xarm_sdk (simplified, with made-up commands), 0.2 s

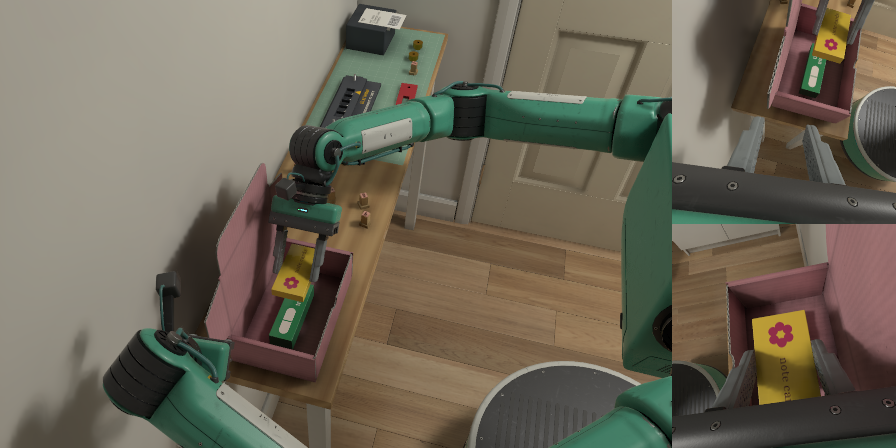R 666 105 119, -1 64 -77, 100 0 -1, 55. L 715 329 205, 7 -64 -76, -99 -11 0, 40. Base. Camera 412 739 975, 19 -65 -74, -96 -28 0
right.set_servo_cartesian([666.5, 104.7, 119.0, -179.5, -39.9, 89.9])
right.set_gripper_position(423)
left.set_servo_cartesian([715.1, 329.2, 205.4, -179.9, -40.2, -83.6])
left.set_gripper_position(309)
base.move(0.0, 0.0, 0.0)

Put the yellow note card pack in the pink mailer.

right.set_servo_cartesian([666.7, 110.1, 107.9, -179.5, -39.9, 89.9])
right.set_gripper_position(396)
left.set_servo_cartesian([715.1, 329.4, 205.3, -179.9, -40.1, -83.6])
base.move(0.0, 0.1, 0.0)
